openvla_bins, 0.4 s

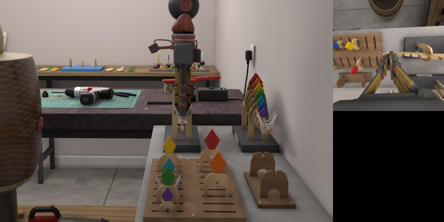R 45 -6 1351, 0 99 17, 2 -17 99, 5. Camera 382, 0 -98 -19

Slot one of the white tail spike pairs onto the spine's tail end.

128 136 130 128 128 128 0
